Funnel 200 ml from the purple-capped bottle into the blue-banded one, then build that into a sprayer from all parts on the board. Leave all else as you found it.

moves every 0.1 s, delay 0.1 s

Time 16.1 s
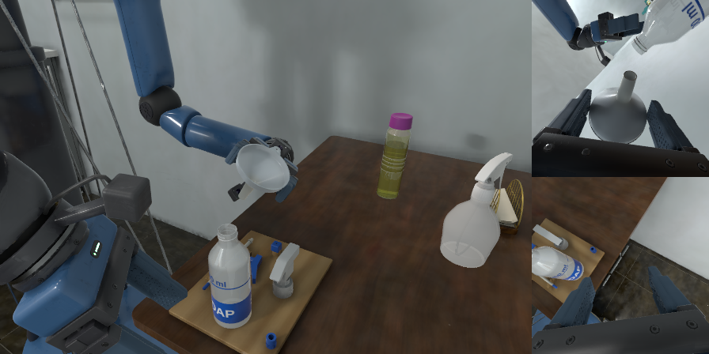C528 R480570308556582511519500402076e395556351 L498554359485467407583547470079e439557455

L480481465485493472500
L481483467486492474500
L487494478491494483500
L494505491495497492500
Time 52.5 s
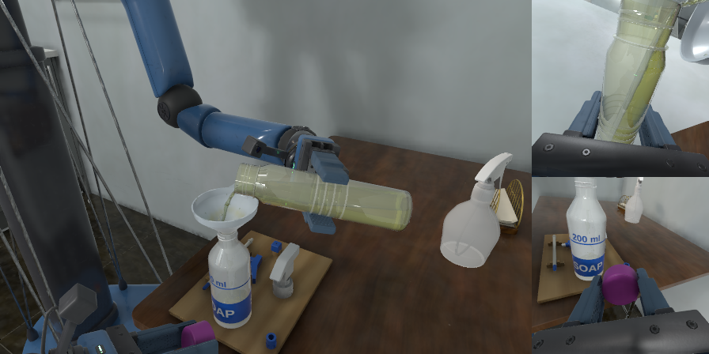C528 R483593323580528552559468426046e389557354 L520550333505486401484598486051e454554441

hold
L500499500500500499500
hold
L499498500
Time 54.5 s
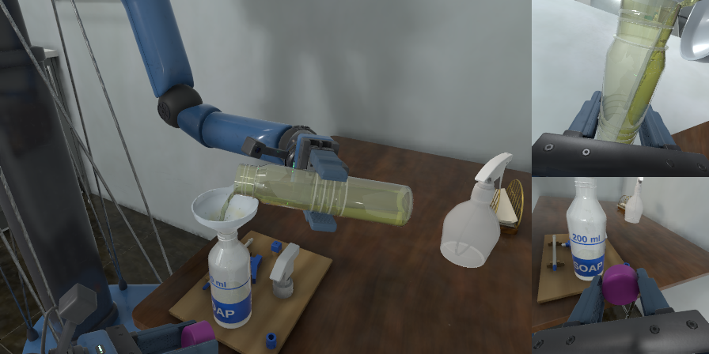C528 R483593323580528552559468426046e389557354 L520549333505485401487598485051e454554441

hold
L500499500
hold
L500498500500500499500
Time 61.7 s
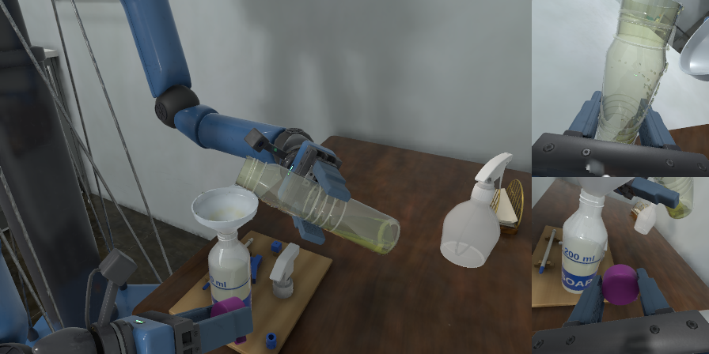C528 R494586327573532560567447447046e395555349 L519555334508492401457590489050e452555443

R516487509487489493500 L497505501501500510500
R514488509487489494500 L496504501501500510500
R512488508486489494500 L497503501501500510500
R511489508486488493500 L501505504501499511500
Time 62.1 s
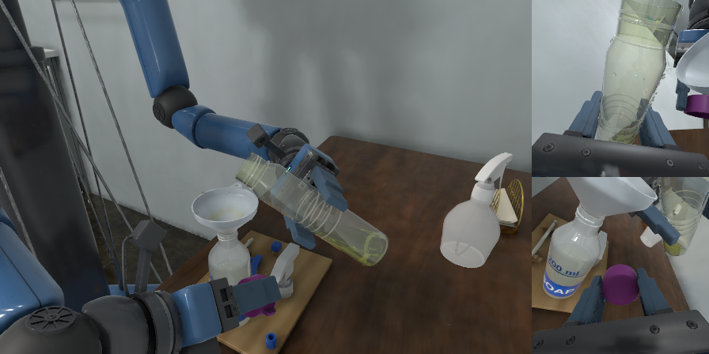C528 R501580331566539565568432472046e401554346 L518557334509496401443582491050e451555444

R511489509487488493500 L506508509502498510500
R510490509487489494500 L519511519502497508500
R509490509487489494500 L531515528502495507500
R509490508487489494500 L536517531502494507500
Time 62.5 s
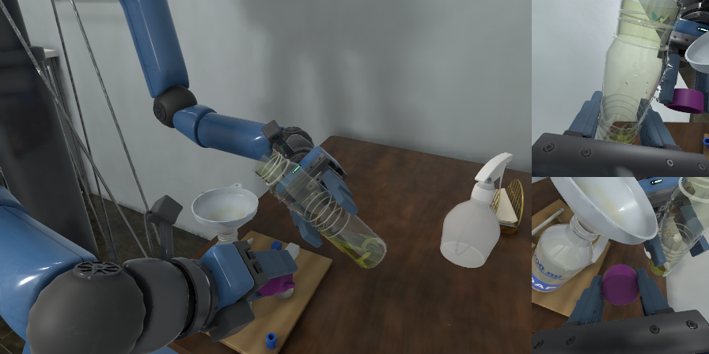C528 R505576335558547567563422499046e407552344 L524561340513500401432573491050e451555445

R508490508487488494500 L537517531502493507500
R507490508487488493500 L536516531502493507500
R506491507487489493500 L534516530502494506500
R505491507487489494500 L528513525502495505500
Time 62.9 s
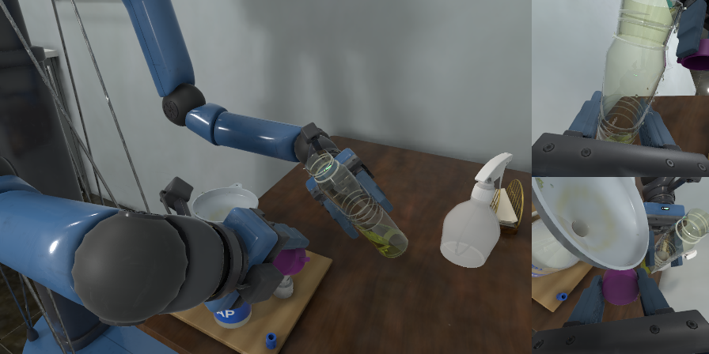C528 R509572339551555566553419526046e412550343 L540569354523505403425565486050e455554446

R505491508487488494500 L520509518502496503500
R505491508487488493500 L510505509
R505491507488488493500 L503501502500499500500
R504491507488488494500
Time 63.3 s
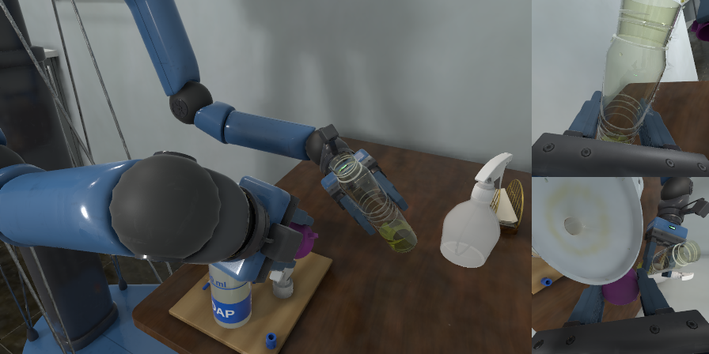C528 R512568342545563563538423551046e416548343 L548573360527508404424563484050e459554447

R503492507487489493500
R503492507487489493500
R503492508488488493500
R503491508488488493500
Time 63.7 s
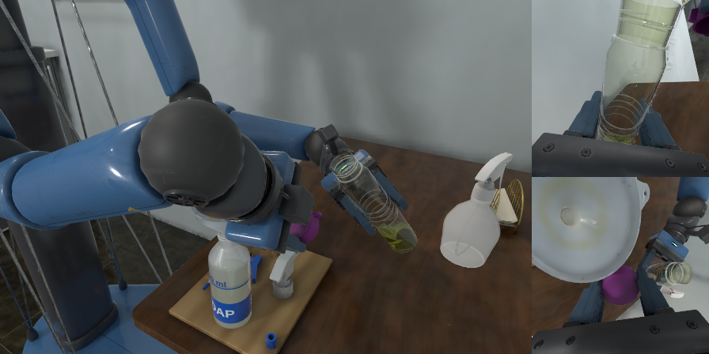C528 R513564345541571557519432571046e420547344 L547573360527508404424563484050e459554447

R502492507487488493500
R502492507487488493500
R502493507488488494500
R502492507488488493500
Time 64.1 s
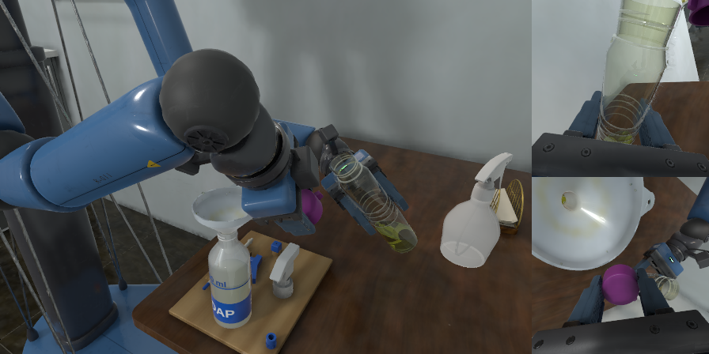C528 R514561348539577550498446584046e423546346 L547573360527508404424563484050e459554447

R502492507488488493500
R502492507488488493500
R502493506488488493500
R502493506488489493500
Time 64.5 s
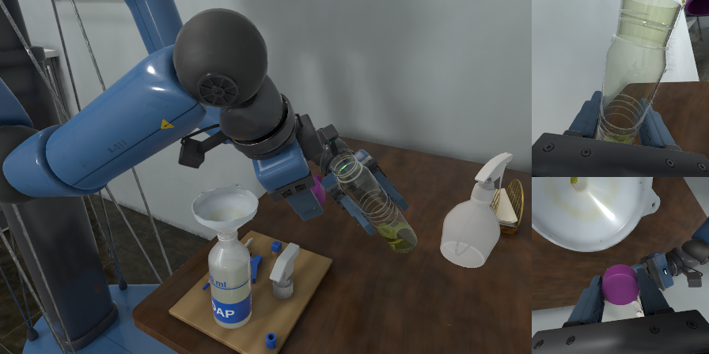C528 R516557351539582542476464590046e425545349 L548573360527508404424563484050e459554447

R502493507488489493500
R502492507488488493500
R502492507487488493500
R502493507487488493500
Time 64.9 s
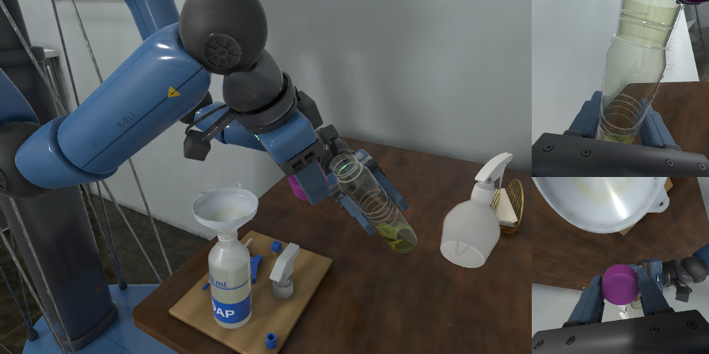C528 R517554354541585533457486589046e426545352 L547573360527508404424563484050e459554447

R502494506488488493500
R502493506488488493500
R502492506488488492500
R503492507488488492500
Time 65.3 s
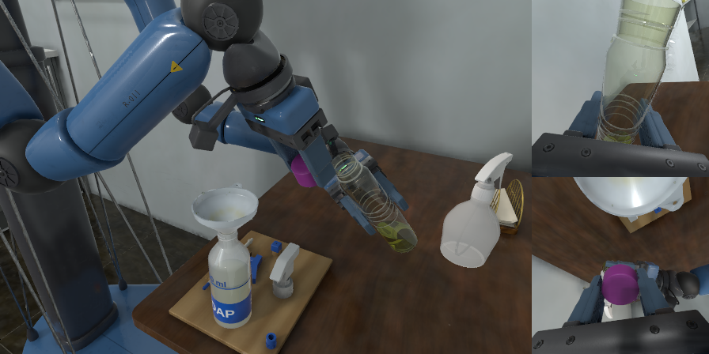C528 R518551357545586524441508580046e426545355 L548573360527508404424563484050e459554447

R503493507488489493500
R504493507488489493500
R504493506487488493500
R504492506487488493500
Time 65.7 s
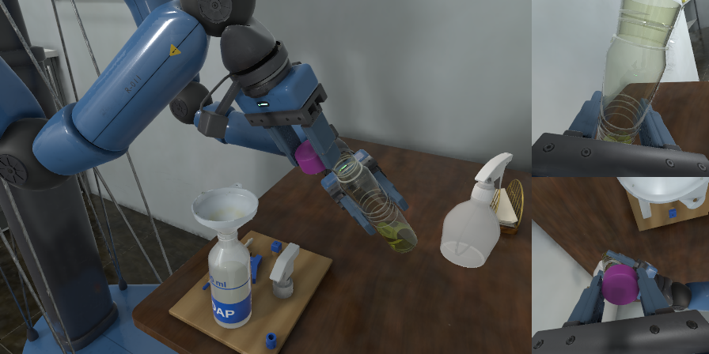C528 R519548360550585517429529565046e426546358 L547573360527508404424563484050e459554447

R504493507488489492500
R504493507488489492500
R505493506487489493500
R508497507487489493500
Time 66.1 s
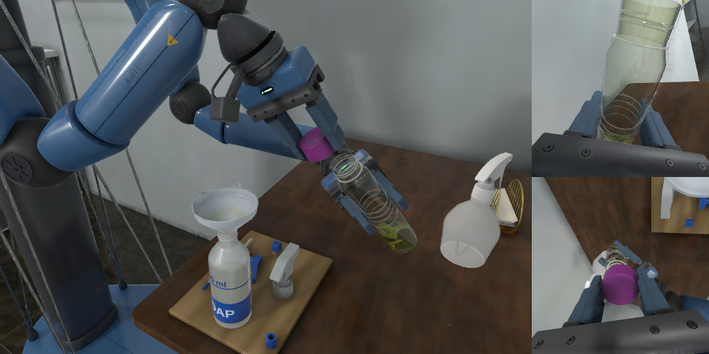C528 R522545363558581510424548544046e425546361 L547573360527508404424563484050e459554447

R510501507489490494500
R506502504494494496500
hold
hold
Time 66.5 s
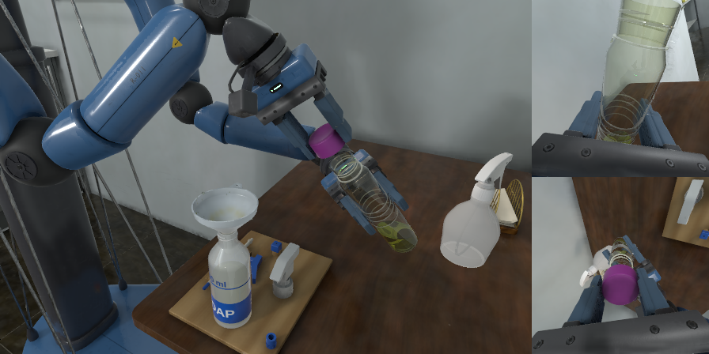C528 R525545365562578506424559527046e424547363 L548573360527508404424563484050e459554447

hold
R504505501
R508510501
R506507501
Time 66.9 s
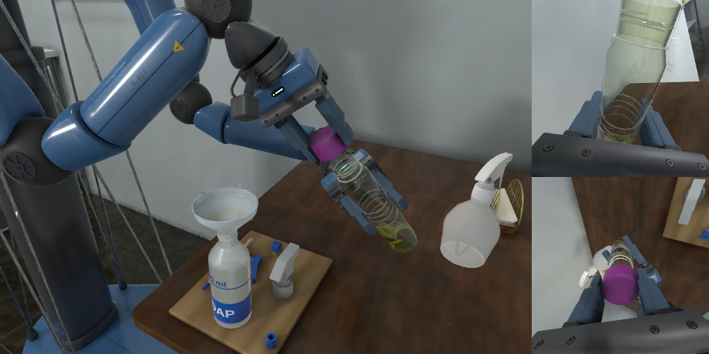C528 R526547365562578506424559528046e424547363 L547573360527508404424563484050e459554447

R502502500
hold
hold
R503504501
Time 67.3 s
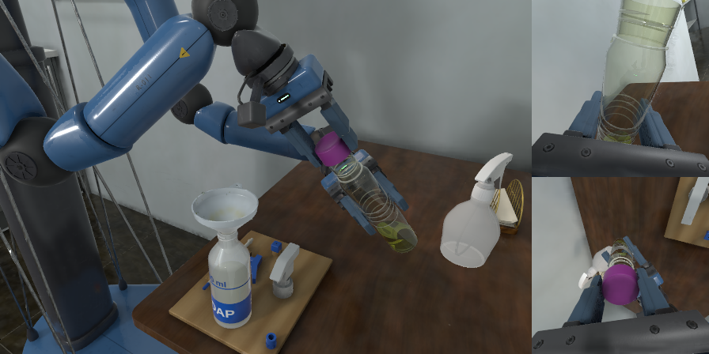C528 R527548365562578506424559528046e424547363 L547573360527508404424563484050e459554447

R506509503
R509512503
R510512502
R507509501
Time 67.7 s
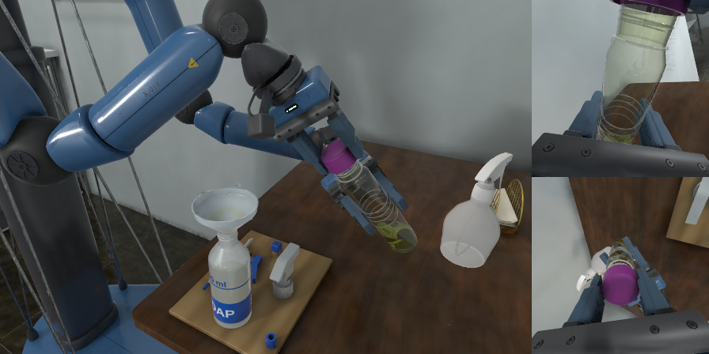C528 R530552366562578506424559528046e424547363 L548573360527508404424563484050e459554447

R503505500502503500500
R502501501513516501500
R501501500525531502500
R501500500530537502500
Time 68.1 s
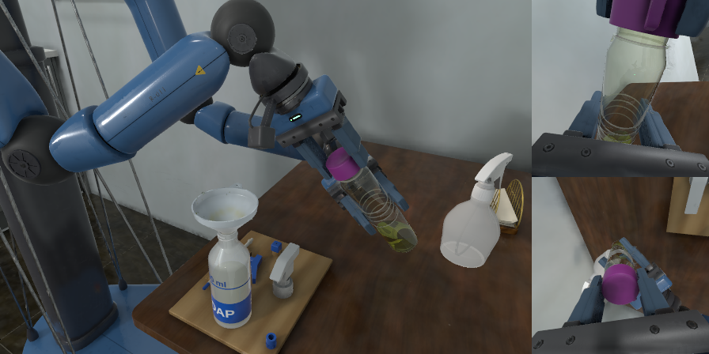C528 R532554366562578506433549556046e425546363 L548573360527508404423562484050e459553447

R501500500530538503500 L499498500500500500500
R501500500531539503500
R500501500531539503500 L498499500
R500501500531539503500
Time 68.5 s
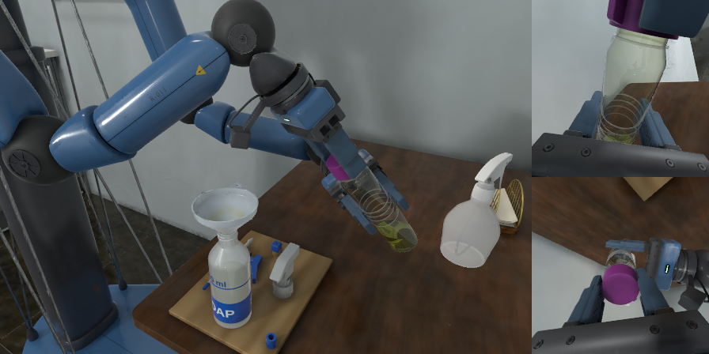C528 R532554366562578506472515595046e425546363 L548573360527508404423562484050e459553447

R501501500531539503500
R501501500531539503500
R501500500531539503500
R501500500531539503500
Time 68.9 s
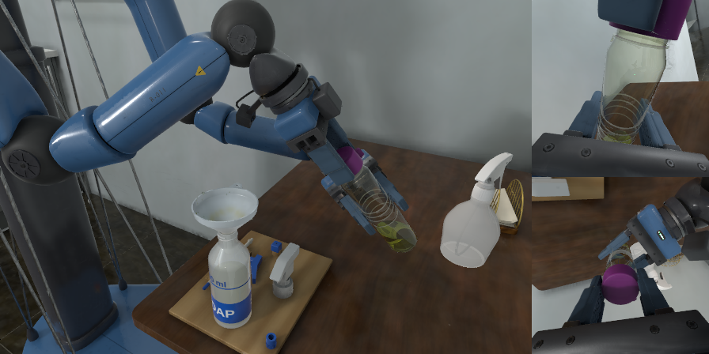C528 R532555366562578506530469590046e425546363 L548573360527508404423562484050e459554447

R501501500528536502527
R500501500517522501500
R500500500507508500500
hold
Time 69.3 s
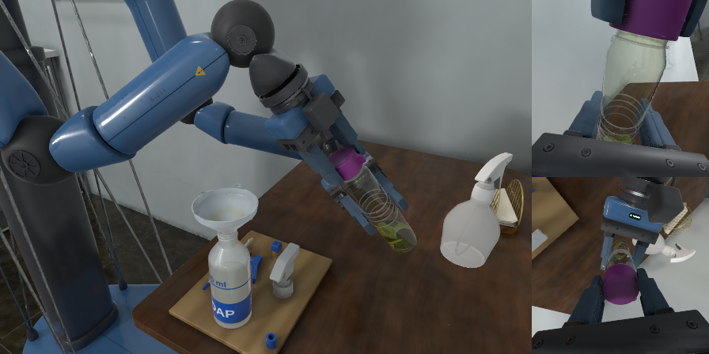C528 R532555366562578506562446557053e425546363 L547573360527508404423562484050e459554447

R500500500500500500500
hold
R500500500498497500500
R500500500487484498500
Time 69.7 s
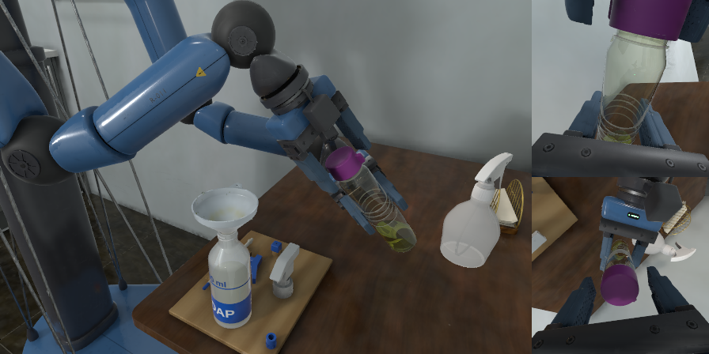C528 R532555366562578506562446557073e425546363 L547573360527508404423562484050e459554447

R499499500475469497500
R499499500470462497500
R500499500469461497500 L500499500
R500500500469462496500
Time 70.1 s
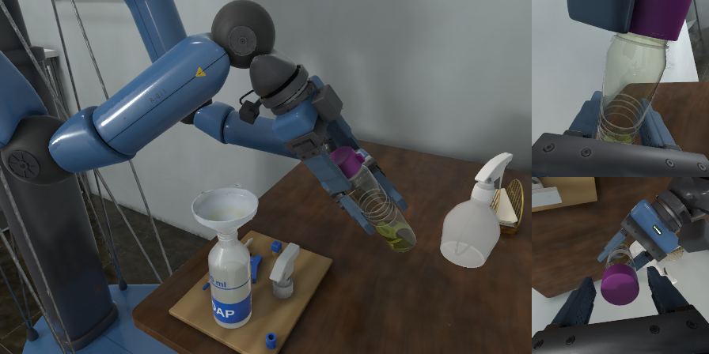C528 R532555366562578506524473593073e425546363 L547573360527508404423562484050e459554447

R500500500469462496500
R499500500469461497500
R499499501469461497500
R500499500469461496500
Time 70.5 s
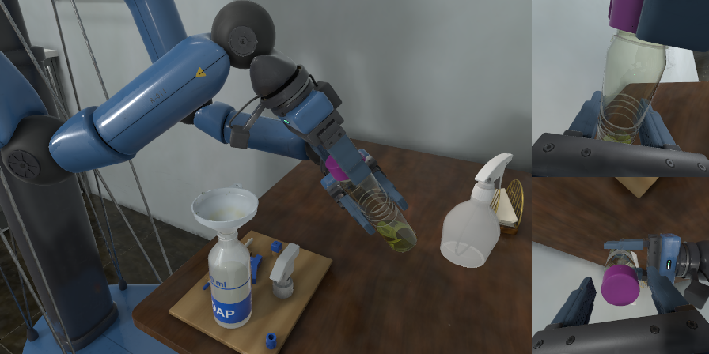C528 R532555366562578506466520592073e425546363 L547572360527508404423562484050e459554447

R500500500469461496500
R500500500469462496500
R500500500469462496500
R499500500469462497500
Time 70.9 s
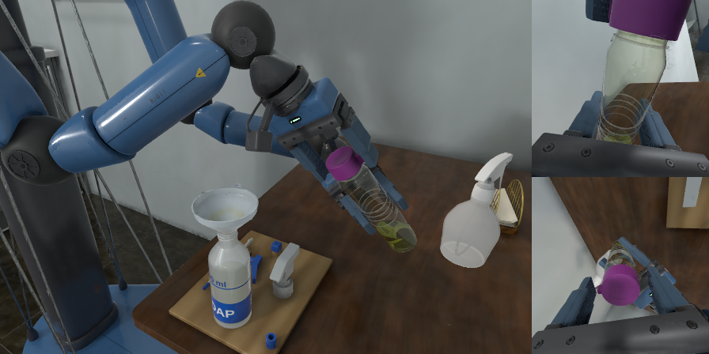C528 R532555366563578506427556539073e425546363 L547572360527508404423562484050e459554447

R499499500469462497500
R500499500469461496500
R500500500469461496500
R500500500469462497500
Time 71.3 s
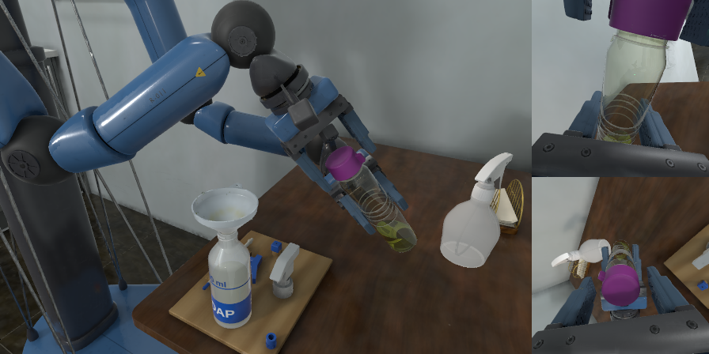C528 R532555366563578506429560464073e425546363 L547572360527508404423562484050e459554447

R500499500469461497500
R499499501469461496500
R499500500471464496500
R500500500482478498500
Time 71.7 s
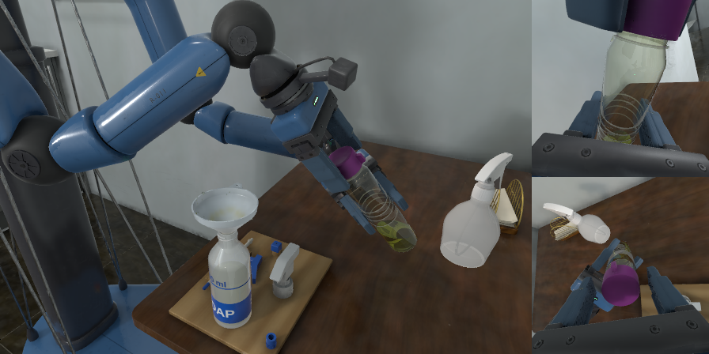C528 R532555366563578506470531410073e425546363 L547572360527508404423562484050e459554447

hold
R500499500499499500500
R499500500500500500464
hold
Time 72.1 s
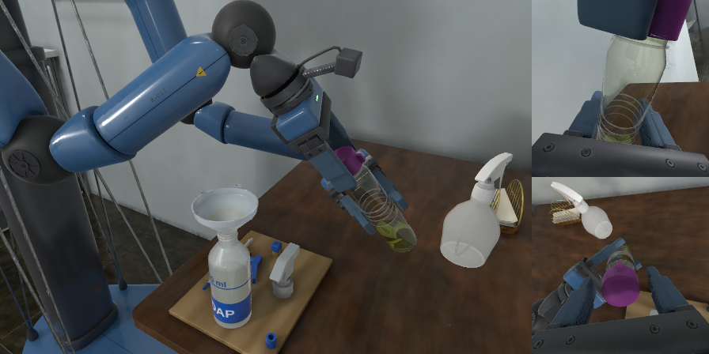C528 R532555366562578506482521404073e425546363 L547572360527508404423562484050e459554447

hold
R500499500
hold
hold
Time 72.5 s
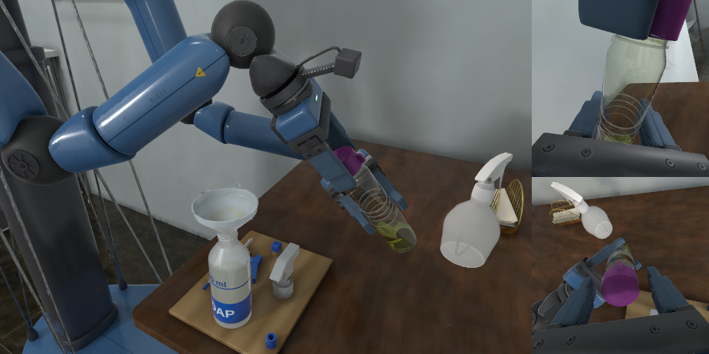C528 R532555366562578506482522404073e425546363 L547572360527508404423562484050e459554447

hold
hold
hold
hold
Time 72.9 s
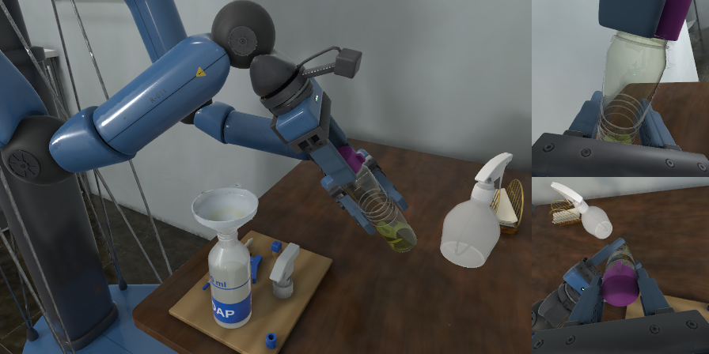C528 R532555366562578506482522404047e425546363 L547572360527508404423562484050e459554447

hold
hold
R500500500514517501500
R500500500528535503500
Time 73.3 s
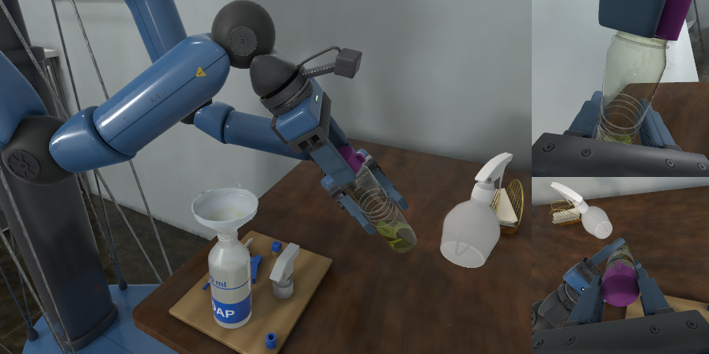C528 R532555366562578506478525406047e425546363 L547572360527508404423562484050e459554447

R500500500533541504500
R500500501533541504500
R500500501533541503500
R500500501533541503500
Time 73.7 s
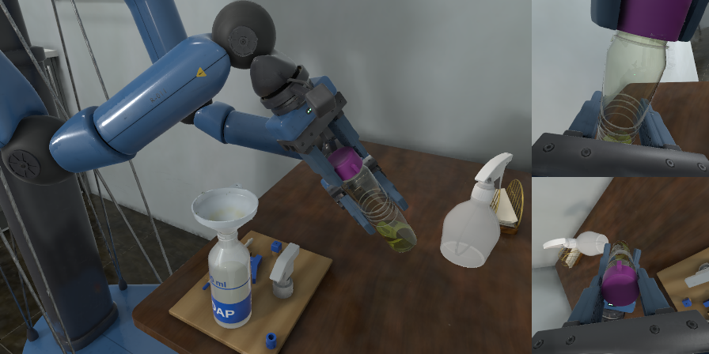C528 R532555366562578506431558457047e425546363 L547573360527508404423562484050e459554447

R500500500533541503500
R500499500534541504500
R500500500534541503500
R500500501533541503500
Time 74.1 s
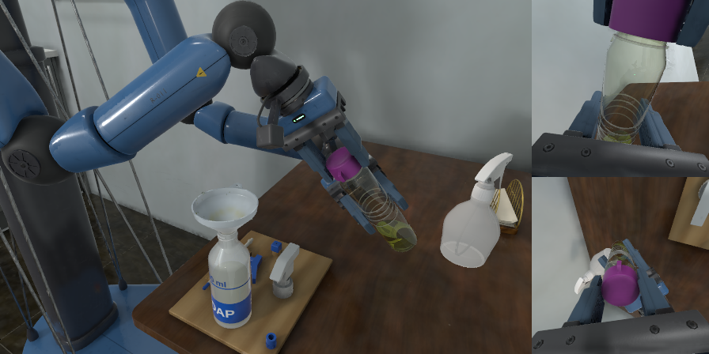C528 R532555366562578506426556537047e425546363 L547572360527508404423562484050e459554447

R500500501533541503500
R501499501533541503500
R501500500533541503500
R501500500533541503500
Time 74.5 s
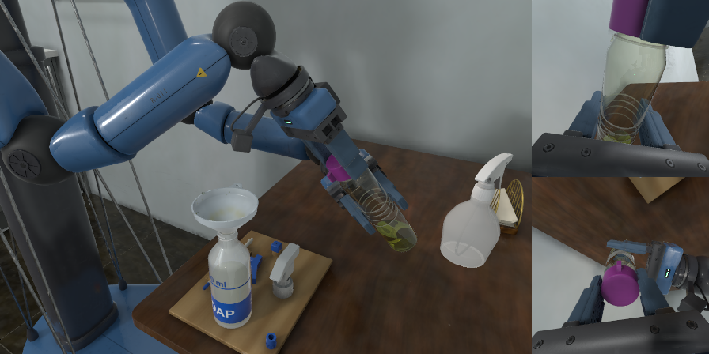C528 R532555366562578506467519593047e425546363 L547572360527508404423562484050e459554447

R500500500534542503500
R500499500533541503500
R500500500533541503500
R501500500533541503500
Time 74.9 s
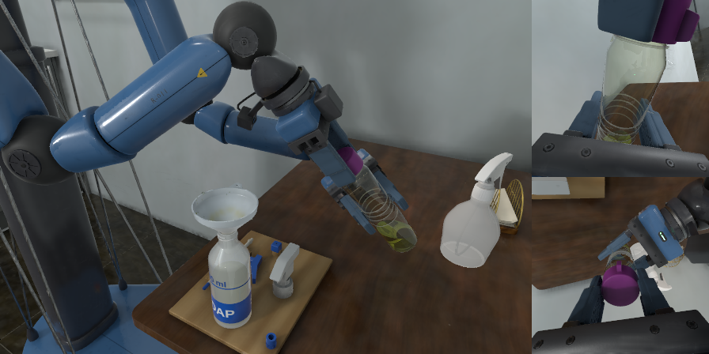C528 R532555366562578506529470591047e425546363 L547572360527508404423562484050e459554447

R501500500533541503500
R500500500533542503500
R500500500533542503500
R500500500533541503500
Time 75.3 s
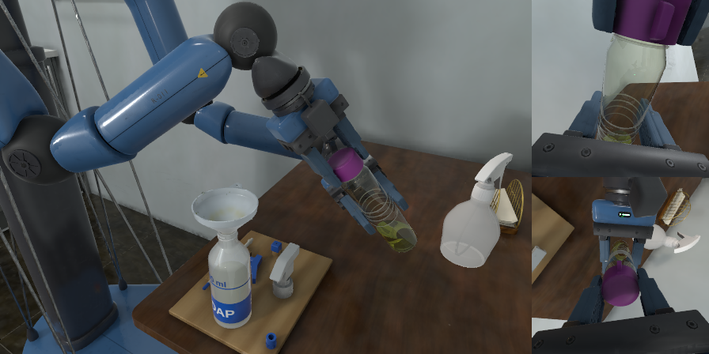C528 R532555366562578506573439531047e425546363 L547573360527508404423562484050e459554447

R500500500533541503500
R500500500533541503500
R501500500533541503500
R501500500531539503500
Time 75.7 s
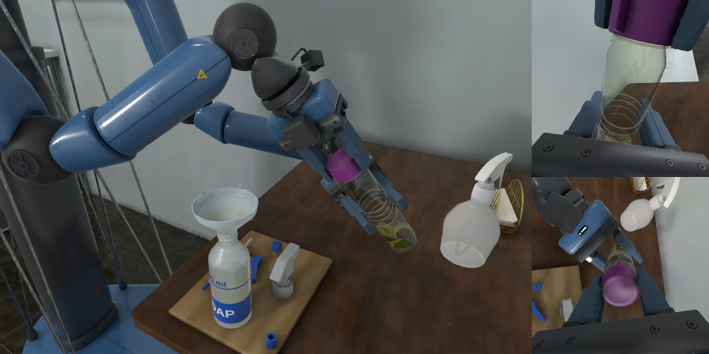C528 R532555366562578506571447453047e425546363 L547573360527508404424562484050e459554447

R500500500522529502500
R500500500513517501500
R500500500510512501500
R500499500509512501500
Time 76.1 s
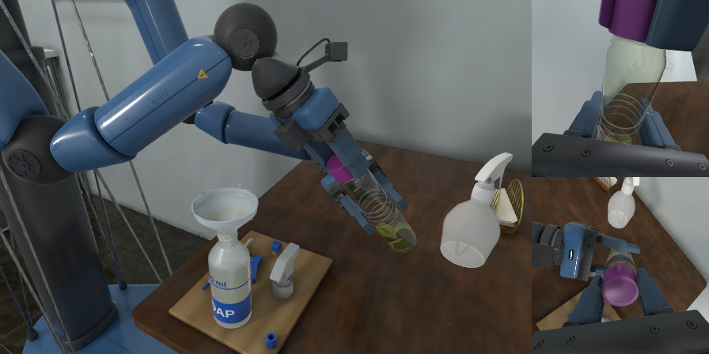C528 R532556366562578506547469417047e425546363 L547573360526509404423562485050e459553447

R500500500509512500500
R501500500509511500500
R500500500507509500500
R499500500498498500500 L499499500500500500500
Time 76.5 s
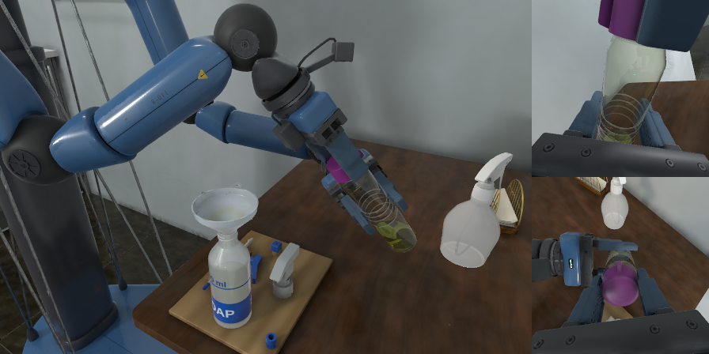C528 R533556366562578506535479408047e425546363 L547573360525509404423562486050e460553447

hold
R499500500
hold
L500500500502502500500
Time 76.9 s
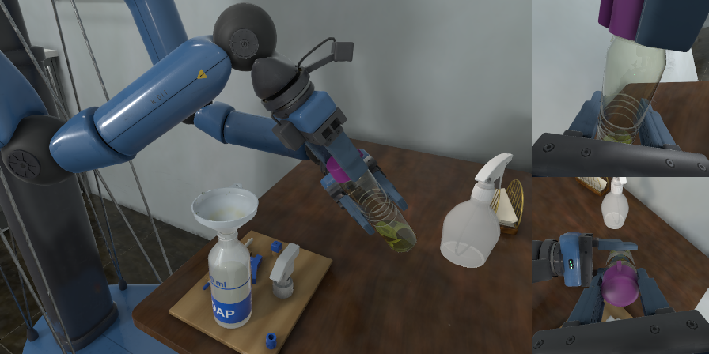C528 R532555366562578506536478409047e425546363 L547572360527508404423562484050e459554447

R500500500499498500529
hold
R499500500498498500500
hold
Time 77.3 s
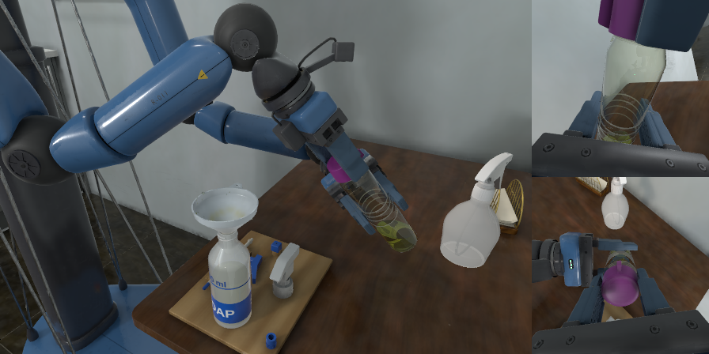C528 R533556366562578507536479409047e425546363 L547573360527509404423562484050e459554447

hold
hold
hold
hold
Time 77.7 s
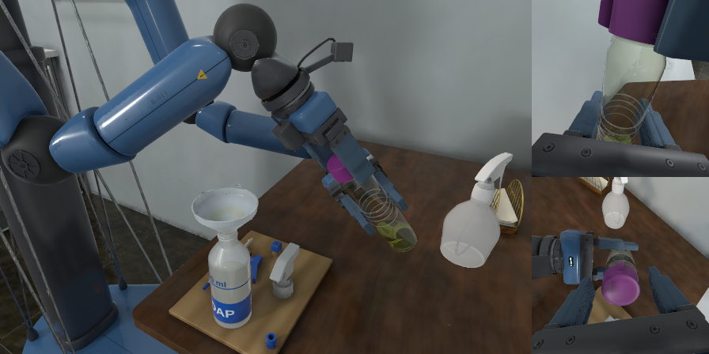C528 R532556366562578506538477410076e425546363 L547573360525510404423563487050e460553447

R499498500
R494493500
R489486499
R485481498
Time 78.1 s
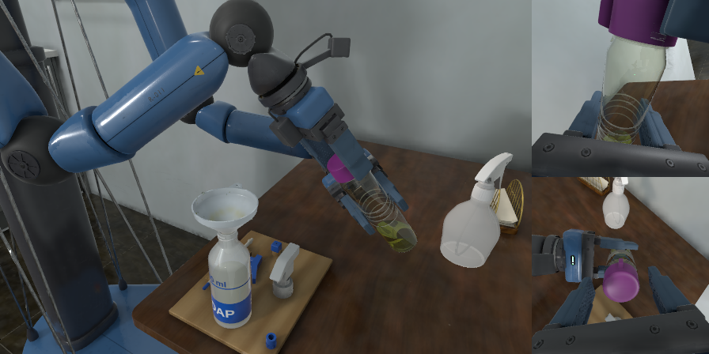C528 R531554366562578506538477410076e424547363 L547573360525510404423562487050e460553447

R482480495500501500518 L501499504499499501500
R482486487501502500500 L506500514498497503500
R481492477502502501500 L513501526497494506500
R475493467503503502500 L520502539496491510500
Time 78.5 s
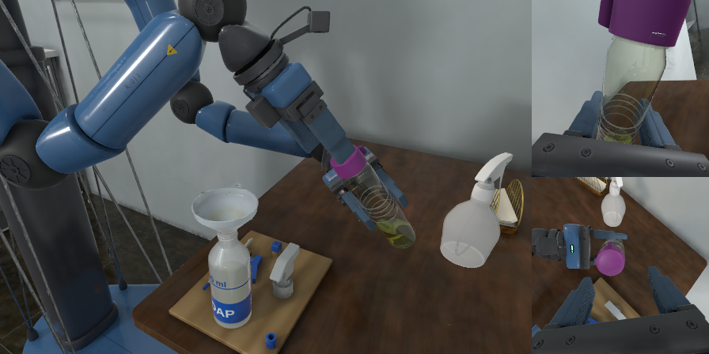C528 R522546360562578506536478409086e421548361 L551573366529509405421558481050e459554449

R469491460504504502500 L523503547495489512500
R467491457505504502500 L524503549495488512500
R467493457504504502500 L525502549495487512500
R467498457504504503500 L525502549495487512500
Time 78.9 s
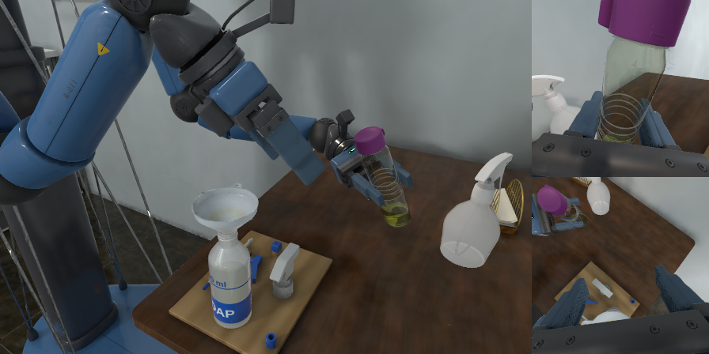C528 R509543344561579508531485406094e417550355 L560574385542509410416542465050e458554452

R468505457504504503500 L525503550495488512500
R469513458504504502500 L525504550495488512500
R470520460504504502500 L524504550495488513500
R472526463503504502500 L524504550495488513500
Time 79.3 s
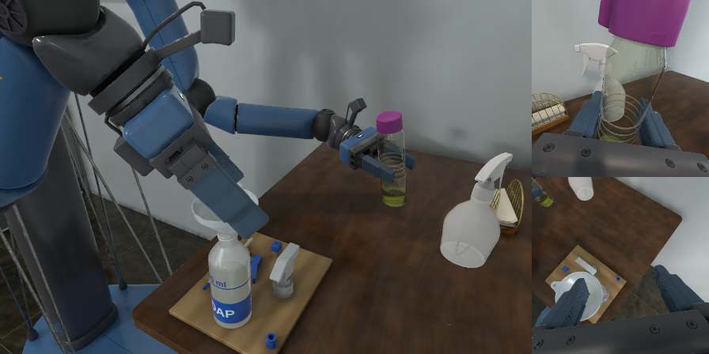C528 R495546325559580509526492404094e409552349 L571576407556511418418523447050e460554457

R475533466503504502500 L524504549495488512500
R477539470503503502500 L522507547495488511500
R480539474502503502500 L519511539496490510500
R486532481501502501500 L510516521
